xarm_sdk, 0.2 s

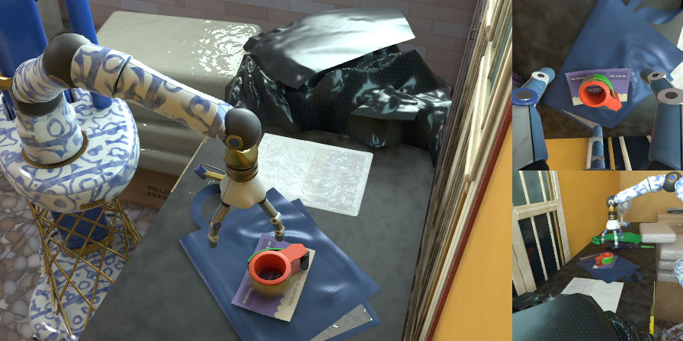R 534 300 159, 0 -1 -100, -19 98 -1, 135, tips 0 -76 147, 65 38 147, -65 38 147. Camera 1258 6 1071, -65 29 -70, 43 90 -2
arm.set_servo_cartesian([534.0, 300.0, 158.7, -179.6, 0.1, -169.0])
arm.set_gripper_position(810)
arm.move_thumb(0.0, -76.1, 146.9)
arm.move_index(65.4, 38.0, 146.5)
arm.move_middle(-65.4, 37.6, 146.6)

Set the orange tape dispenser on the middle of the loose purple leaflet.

finish()
